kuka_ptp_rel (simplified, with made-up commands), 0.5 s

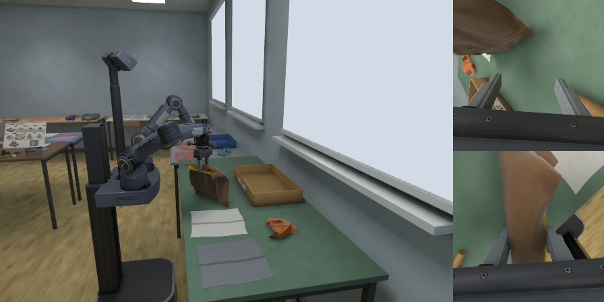R joints 34 48 72 104 -61 84 -78, 437 -146 205, 0 0 -100, -69 -72 0, 48. L joints -9 41 -36 101 54 70 -41, 455 156 152, -1 -77 -64, -22 63 -75, 76. Torso joints 594. Base. Camera 313 -1622 688, 17 95 -25, 99 -17 0

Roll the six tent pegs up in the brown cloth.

R: PTP_REL {A1 3.39, A2 0.90, A3 3.30, A4 -2.60, A5 -0.81, A6 3.56, A7 -15.57}
R: GRIP(42.8)
L: PTP_REL {A1 0.29, A2 2.73, A3 -1.41, A4 -1.18, A5 3.93, A6 2.92, A7 16.99}
L: GRIP(78.9)
